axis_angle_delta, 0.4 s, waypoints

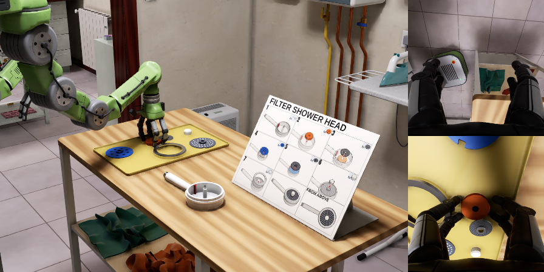R 581 -184 18, 0 0 -100, 27 96 0, 56, tips 18 -35 147, 18 37 146, -18 36 146, -18 -36 146. L 454 294 61, 0 0 -100, 97 -26 0, 126, tips 18 74 147, 18 -74 147, -18 -74 147, -18 74 147. Base. Camera -836 -1456 806, 75 55 -38, 59 -81 0

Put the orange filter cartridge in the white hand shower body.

right position: 0.0 0.0 -0.1; rotation: -0.50 0.86 0.13 0.2; gripper: 3.2; thumb: 0.0 0.8 0.0; index: 0.0 -0.7 0.0; middle: 0.0 -0.7 0.0; ring: 0.0 0.7 0.0
left position: 0.0 -0.1 0.0; rotation: 0.46 -0.04 -0.89 0.5
base: 0.0 0.0 0.0
